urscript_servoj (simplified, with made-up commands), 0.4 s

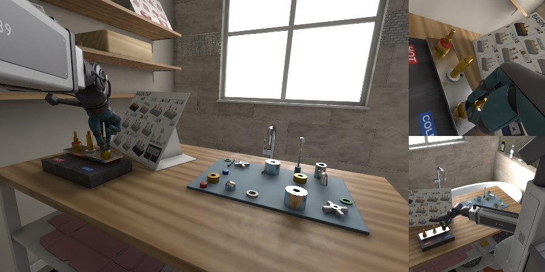R joints -42 85 33 -1 -45 -1, 510 431 101, 5 1 -100, 73 68 4, 7, tips 14 35 121, 24 55 121, 6 61 123, -8 28 65, -17 31 57. Torso joints 705. Base. Camera 172 -153 273, 83 52 -22, 54 -84 3
servoj([-0.7322, 1.4788, 0.033, -0.0147, -0.7933, -0.0152])
rq_move(234)
set_thumb([0.014, 0.035, 0.121])
set_index([0.024, 0.055, 0.121])
set_middle([0.006, 0.061, 0.123])
set_ring([-0.008, 0.028, 0.065])
set_little([-0.017, 0.031, 0.057])
set_torso([0.705])
set_base([0.000, 0.000, 0.0000])

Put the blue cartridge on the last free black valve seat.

servoj([-0.7325, 1.5014, 0.031, -0.0143, -0.8143, -0.0148])
rq_move(194)
set_thumb([0.014, 0.030, 0.121])
set_index([0.024, 0.067, 0.123])
set_middle([0.006, 0.066, 0.123])
set_ring([-0.008, 0.029, 0.071])
set_little([-0.018, 0.032, 0.062])
set_base([0.000, 0.000, 0.0002])
